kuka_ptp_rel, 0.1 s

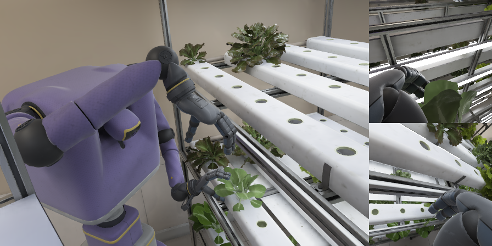R joints 105 27 -76 87 -112 94 -123, 567 -136 1251, -5 -4 -100, 100 -3 -5, 83, tips 17 -11 104, 26 92 107, 7 92 107. L joints 12 18 -57 77 -108 -77 126, 468 157 896, 97 17 -19, -18 -5 -98, 83, tips 18 16 101, 26 -91 107, 7 -91 106. Torso joints 417. Camera 836 -659 1565, -48 78 -41, 87 48 -11

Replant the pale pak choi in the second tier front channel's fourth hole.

R: PTP_REL {A1 0.00, A2 0.02, A3 0.01, A4 0.05, A5 0.00, A6 0.02, A7 0.03}
L: PTP_REL {A1 -0.01, A2 -0.02, A3 -0.01, A4 -0.05, A5 -0.03, A6 -0.03, A7 0.03}
L: GRIP(76.6)
